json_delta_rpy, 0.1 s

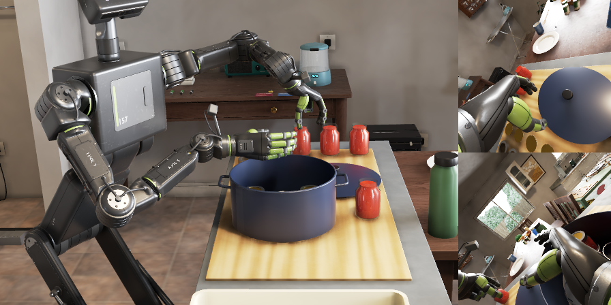R 459 193 1035, 15 99 -8, 99 -15 5, 86, tips 15 -4 125, 21 98 125, 4 98 125, -13 98 121, -28 98 106. L 417 444 992, 2 -3 -100, -35 -94 2, 67, tips 15 -6 124, 24 -88 126, 6 -88 125, -10 -40 66, -21 -39 60. Base. Camera 1461 -1384 1634, -56 76 -33, 81 58 -5

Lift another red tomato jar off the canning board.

{"left": {"grip": 0.69}, "base": {"forward": -7.8, "left": 13.7, "turn_left": 0.0}}
